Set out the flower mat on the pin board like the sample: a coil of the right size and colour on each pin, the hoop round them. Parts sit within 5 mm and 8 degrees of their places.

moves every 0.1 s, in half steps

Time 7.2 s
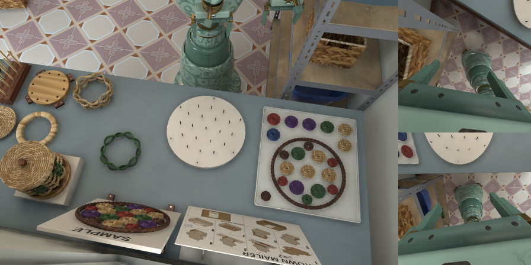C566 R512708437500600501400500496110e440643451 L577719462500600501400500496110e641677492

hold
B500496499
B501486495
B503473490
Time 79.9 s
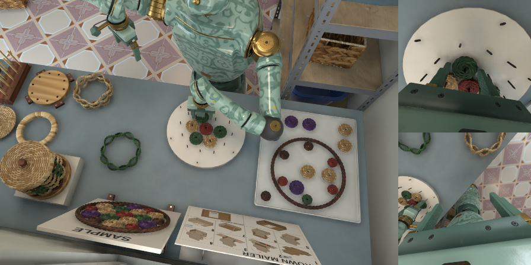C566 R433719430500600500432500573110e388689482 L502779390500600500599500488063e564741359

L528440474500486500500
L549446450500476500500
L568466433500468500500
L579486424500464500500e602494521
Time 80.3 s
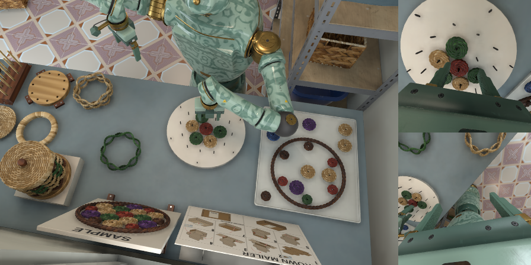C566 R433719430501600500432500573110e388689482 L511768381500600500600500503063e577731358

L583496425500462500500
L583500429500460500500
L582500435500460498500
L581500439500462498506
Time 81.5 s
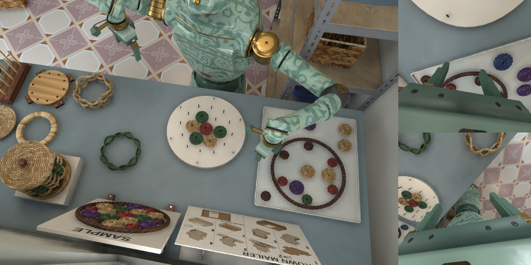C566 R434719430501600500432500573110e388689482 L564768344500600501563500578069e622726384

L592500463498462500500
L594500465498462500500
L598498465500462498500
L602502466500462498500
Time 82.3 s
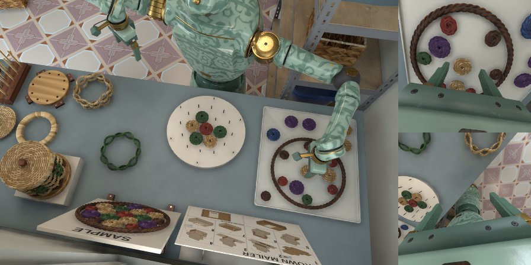C566 R434719430500600500432500573110e388689482 L604772330500600501513499599069e631721396

L529542494498488500500
L512530500498494500500
L502514500
hold
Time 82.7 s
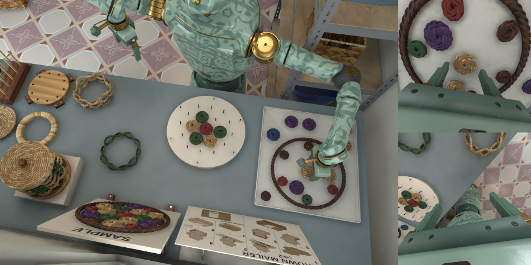C566 R434719430500600500432500573110e388689482 L608779329500600500507500600069e632720397

hold
hold
L498506502
L497514504
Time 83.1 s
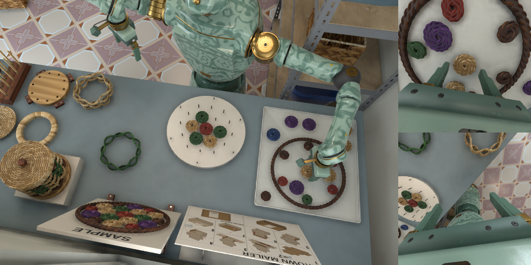C566 R433719430500600500432500573110e388689482 L608780330500600500507500600069e632720397

L498518502
L500518502
L500514502
L500508500
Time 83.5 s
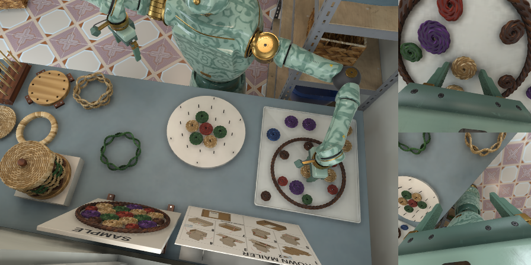C566 R433719430500600500432500573110e388689482 L608783330500600500507500600069e632721397

L500504500
hold
hold
L500498502500500500480
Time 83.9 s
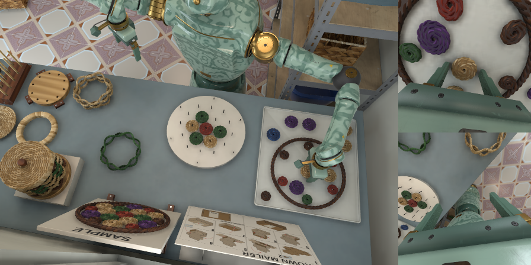C566 R433719430500600500432500573110e388689482 L608784330500600500507500600066e632721397

hold
L500498500
hold
L500496500
L500480502
L497458504
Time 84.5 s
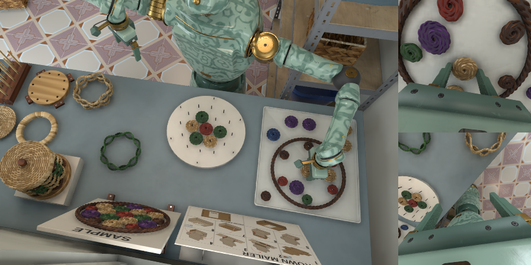C566 R433719430500600500432500573110e388689482 L608782330500600500507500600057e632721397

L482438510
L461428517
L435446529
L414472538
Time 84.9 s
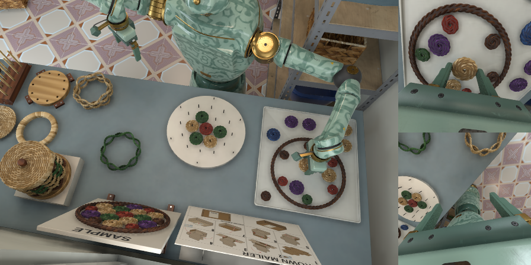C566 R433719430500600500432500573110e388688482 L600770333500600499507501600057e632719397

L402490547
L400498548
L400500552
L402500553
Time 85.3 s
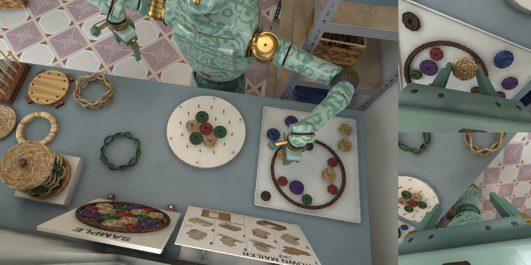C566 R433719430500600500432500573110e388689482 L579768343501600499507501600057e630721393

L401500557
L405500557
L405500559e462518452
L407498559
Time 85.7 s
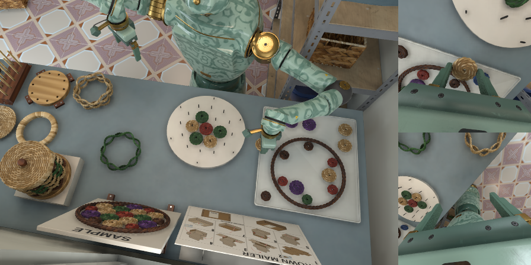C566 R433719430500600500432500573110e388688482 L559769355500600500507500600057e623726384

L408498562
L410500566
L412500566
L412498568
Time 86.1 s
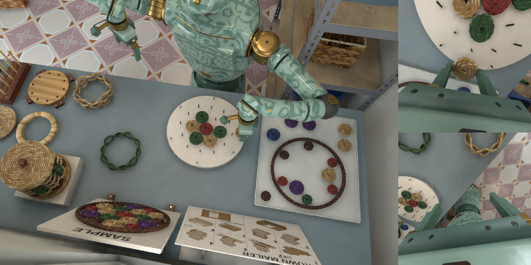C566 R433719430500600500432500573110e388688482 L540769368501600500507500600057e610729372

L413500570
L419502569500500502500
L428504563
L442506552
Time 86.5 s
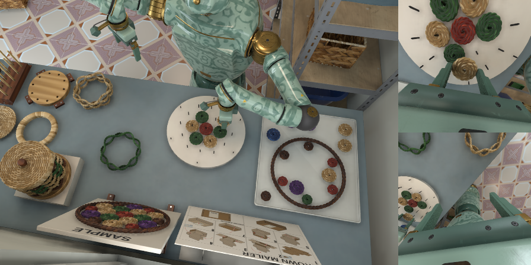C566 R433719430500600500432500573110e388688482 L523769382500600499507501600057e590729362

L458512538
L477516523
L490510511
L497502504
